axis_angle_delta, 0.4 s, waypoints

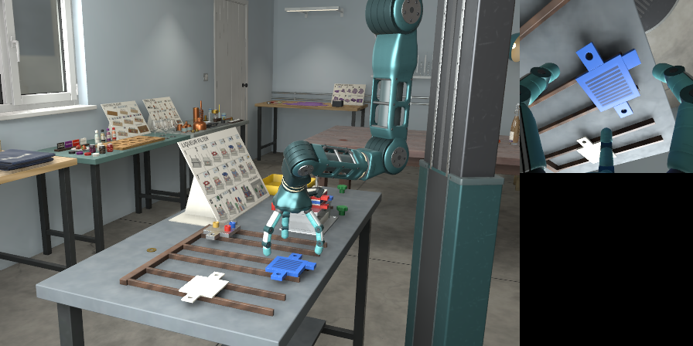R 319 36 874, 1 -1 -100, -3 100 -1, 127, tips 0 -72 152, 62 36 152, -63 36 152. Base. Camera 523 1178 1316, -11 -97 -22, -99 11 1

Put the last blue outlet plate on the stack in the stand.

position: 0.0 1.3 -0.4; rotation: 0.95 0.31 -0.03 0.8; gripper: 12.7; index: 0.0 0.0 0.0; middle: 0.0 0.1 0.0
